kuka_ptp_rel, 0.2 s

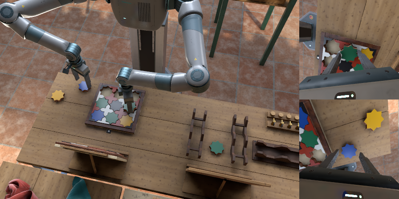R joints 91 55 -123 137 -115 68 -69, 391 -269 55, 0 1 -100, -41 -91 -1, 85. L joints 79 21 -100 113 -105 82 26, 488 32 67, 0 1 -100, 92 39 0, 69. Torso joints 733. Base. Camera 1257 333 1429, -51 -12 -85, -22 97 -1

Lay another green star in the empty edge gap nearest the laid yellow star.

R: PTP_REL {A1 -0.10, A2 0.13, A3 -0.03, A4 -0.02, A5 -0.14, A6 -0.07, A7 -0.09}
L: PTP_REL {A1 -0.03, A2 -0.10, A3 -0.02, A4 0.04, A5 -0.05, A6 0.05, A7 0.14}
L: GRIP(58.4)
